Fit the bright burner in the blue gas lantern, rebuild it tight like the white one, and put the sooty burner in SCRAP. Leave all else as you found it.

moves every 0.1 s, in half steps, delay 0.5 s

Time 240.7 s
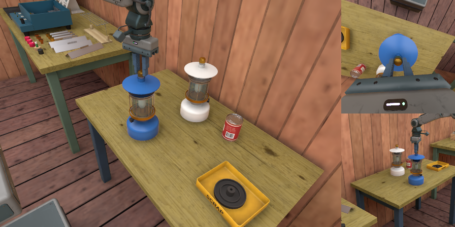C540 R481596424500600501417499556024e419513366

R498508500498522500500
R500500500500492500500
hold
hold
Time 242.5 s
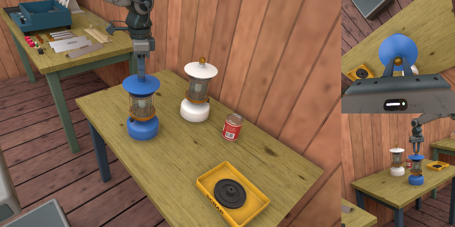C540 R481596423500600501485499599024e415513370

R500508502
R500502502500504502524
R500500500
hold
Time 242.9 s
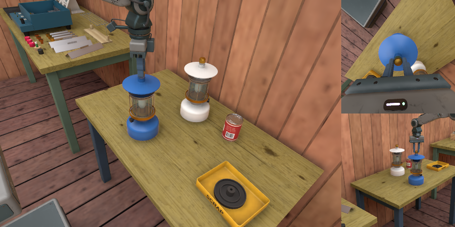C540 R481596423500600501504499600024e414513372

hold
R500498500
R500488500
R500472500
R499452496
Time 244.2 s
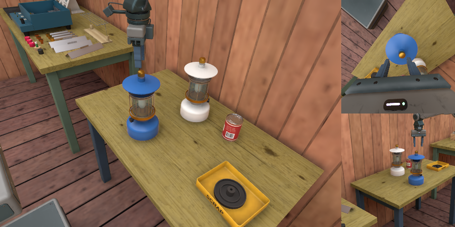C540 R480583418500600500507500600048e411509368

hold
R500500500
hold
hold
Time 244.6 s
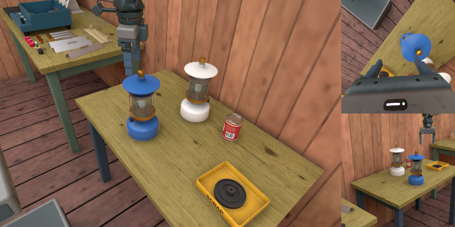C540 R477579403500600501509499600090e404502358

hold
R500502500
R500504500
R500504500
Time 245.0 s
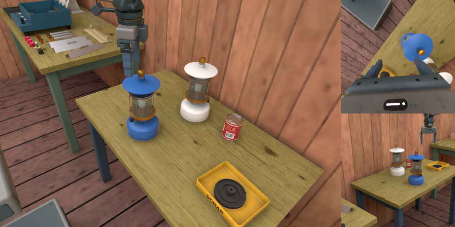C540 R477578401499600501510499600090e404501356

hold
hold
hold
hold
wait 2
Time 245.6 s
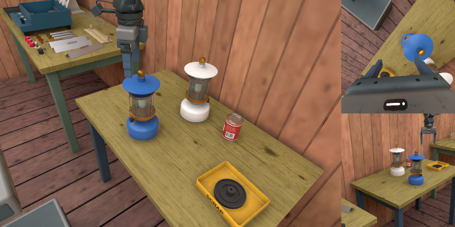C540 R477579401499600501510499600090e404502357

hold
hold
hold
hold
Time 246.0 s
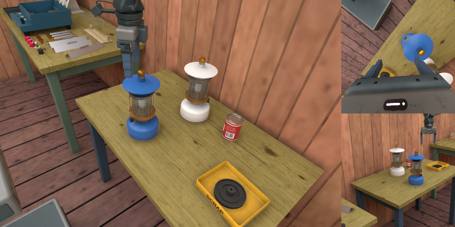C540 R477579401499600501510499600090e404502357

hold
hold
hold
hold
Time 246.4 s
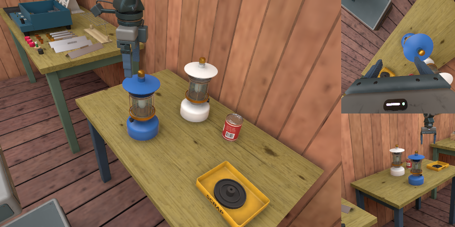C540 R477579401499600501510499600090e404502357

done
